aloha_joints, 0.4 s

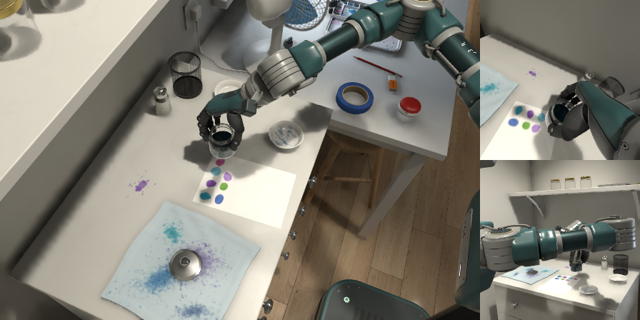R joints 95 49 -99 105 -116 56 -106, 598 -100 96, -2 27 -96, 100 -5 -3, 52, tips 16 12 124, 21 77 125, 4 81 126, -12 78 121, -27 75 109. Torso joints 660. Camera 372 377 816, 19 -52 -84, -92 -38 3
[1.653, 0.860, -1.724, 1.837, -2.024, 0.976, -1.851, 0.54, 0.016, 0.012, 0.124, 0.021, 0.077, 0.125, 0.004, 0.081, 0.126, -0.012, 0.078, 0.121, -0.027, 0.075, 0.109, 0.660]

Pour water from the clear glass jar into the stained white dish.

[1.693, 1.125, -1.735, 1.989, -1.828, 0.980, -2.276, 0.39, 0.014, 0.038, 0.119, 0.020, 0.066, 0.123, 0.004, 0.068, 0.123, -0.013, 0.075, 0.121, -0.027, 0.075, 0.109, 0.660]
